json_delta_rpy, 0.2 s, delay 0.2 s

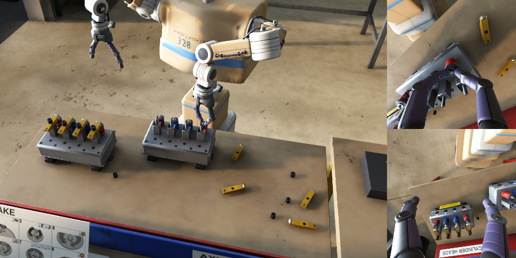R 325 -307 298, 0 0 -100, 0 100 0, 126, tips 0 -74 146, 0 74 147. L 326 146 157, 0 0 -100, 33 94 0, 10, tips 0 14 146, 0 -13 145. Base. Camera 1321 622 1142, -65 -34 -68, -47 88 1

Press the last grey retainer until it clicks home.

{"left": {"position": {"x": 0.1, "y": -0.2, "z": -4.6}, "grip": 0.11}}
